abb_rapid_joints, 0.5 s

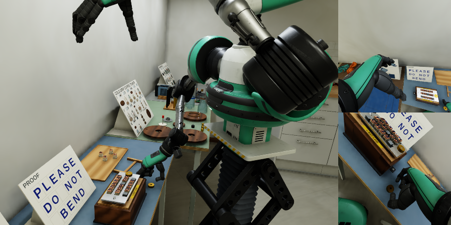R joints -2 58 -61 128 -17 -70 91, 258 -179 19, 0 1 -100, 98 -20 0, 21, tips 16 21 106, 17 72 107, 6 43 74, -10 40 66, -21 39 60. L joints 103 43 -56 105 83 -95 68, 453 83 596, 0 -35 -94, -100 0 0, 96, tips 15 12 123, 21 -106 124, 4 -106 125, -13 -107 122, -28 -104 102. Torso joints 346. Base. Camera 524 677 611, -34 -89 -31, -94 34 6
T_ROB_R: MoveAbsJ [-1.5,57.6,-60.7,127.9,-16.9,-70.4,91.4], vmax, fine, tool0;
T_ROB_R: g_MoveTo 21.5;
T_ROB_R: Set_thumb [16.4,21.3,106.4];
T_ROB_R: Set_index [16.9,72.4,107.3];
T_ROB_R: Set_middle [6.4,43.2,73.9];
T_ROB_R: Set_ring [-10.1,40.5,65.7];
T_ROB_R: Set_little [-21.0,39.4,59.6];
T_ROB_L: MoveAbsJ [102.7,42.7,-55.7,105.0,82.9,-95.1,67.9], vmax, fine, tool0;
T_ROB_L: g_MoveTo 96.0;
T_ROB_L: Set_thumb [15.1,12.0,123.1];
T_ROB_L: Set_index [21.1,-105.7,124.2];
T_ROB_L: Set_middle [4.0,-106.2,125.3];
T_ROB_L: Set_ring [-12.5,-106.9,121.5];
T_ROB_L: Set_little [-28.1,-104.4,102.2];
Set_torso [346.0];
Set_base [0.0,0.0,0.0];

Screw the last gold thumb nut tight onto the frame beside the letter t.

T_ROB_R: MoveAbsJ [-1.5,57.3,-60.8,127.2,-17.2,-69.8,91.3], vmax, fine, tool0;
T_ROB_R: Set_thumb [15.9,21.5,106.1];
T_ROB_R: Set_index [16.9,72.4,107.2];
T_ROB_R: Set_middle [6.4,43.2,74.0];
T_ROB_R: Set_little [-20.7,39.4,59.7];
Set_base [-0.1,-0.1,0.0];
